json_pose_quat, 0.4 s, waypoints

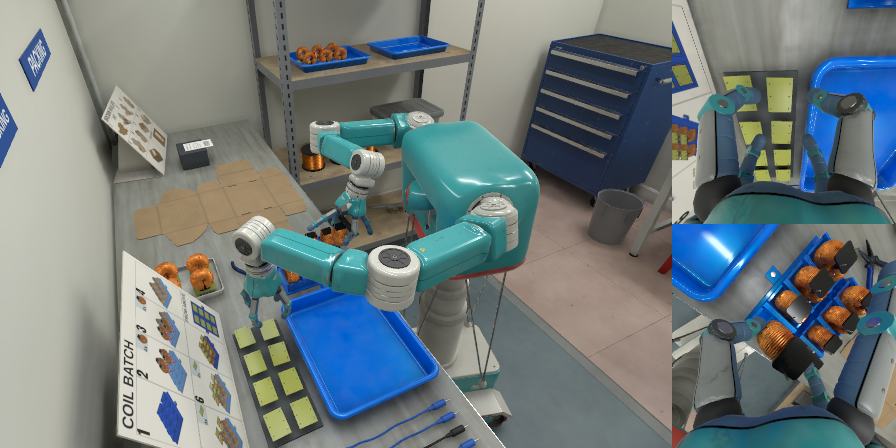R 375 59 918, 36 10 -93, 28 -96 0, 55, tips 0 -34 123, 98 0 106, 0 34 123, -97 0 107. L 581 273 884, -1 0 -100, -50 -87 0, 69, tips 0 41 123, 41 0 123, 0 -41 123, -41 0 123. Base. Camera 510 957 1604, -11 -81 -58, -99 15 -2
{"right": {"position": [0.375, 0.059, 0.918], "rotation": [0.026, -0.972, -0.138, -0.188], "gripper": 0.055, "thumb": [0.000, -0.034, 0.123], "index": [0.098, 0.000, 0.106], "middle": [0.000, 0.034, 0.123], "ring": [-0.097, 0.000, 0.107]}, "left": {"position": [0.581, 0.273, 0.884], "rotation": [0.000, 0.966, -0.260, -0.006], "gripper": 0.069, "thumb": [0.000, 0.041, 0.123], "index": [0.041, 0.000, 0.123], "middle": [0.000, -0.041, 0.123], "ring": [-0.041, 0.000, 0.123]}, "base": [0.000, 0.000, 0.000]}

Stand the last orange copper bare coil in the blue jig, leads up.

{"right": {"position": [0.374, 0.059, 0.919], "gripper": 0.040, "thumb": [0.000, -0.011, 0.114], "index": [0.098, 0.000, 0.107], "middle": [0.000, 0.002, 0.109]}, "left": {"position": [0.586, 0.274, 0.878], "rotation": [0.001, 0.965, -0.263, -0.006], "ring": [-0.040, 0.000, 0.123]}}
